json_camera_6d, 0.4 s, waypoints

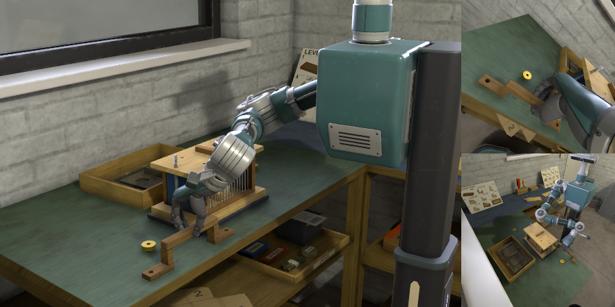R -89 168 1262, -1 94 35, -79 -22 57, 17, tips 15 31 124, 24 64 125, 6 63 125, -10 40 60, -21 39 54. Base. Camera 1486, -1 -94 -33
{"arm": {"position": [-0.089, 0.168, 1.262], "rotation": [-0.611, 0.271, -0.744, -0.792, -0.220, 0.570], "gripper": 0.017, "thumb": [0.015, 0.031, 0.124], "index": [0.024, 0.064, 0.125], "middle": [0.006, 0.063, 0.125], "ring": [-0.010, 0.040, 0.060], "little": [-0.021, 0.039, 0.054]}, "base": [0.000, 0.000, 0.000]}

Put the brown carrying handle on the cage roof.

{"arm": {"position": [-0.089, 0.149, 1.256], "rotation": [-0.612, 0.270, -0.743, -0.791, -0.223, 0.570], "gripper": 0.002, "thumb": [0.018, 0.054, 0.115], "index": [0.022, 0.053, 0.121], "middle": [0.006, 0.051, 0.120], "ring": [-0.010, 0.041, 0.058], "little": [-0.021, 0.040, 0.052]}, "base": [-0.001, 0.000, 0.000]}
